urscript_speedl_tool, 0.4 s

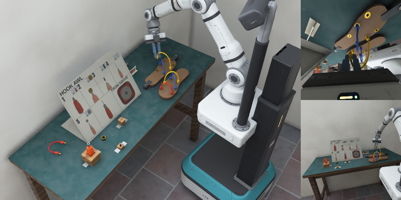R 16 1359 1594, 13 79 -59, 97 3 25, 11. Base. Camera 1486, -1 73 68, 100 2 0

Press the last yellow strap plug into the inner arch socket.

speedl(in_tool([0.076, -0.010, 0.108, -0.23, -0.05, -0.17]), a=5)
rq_move(254)
set_base([0.000, 0.000, 0.000])
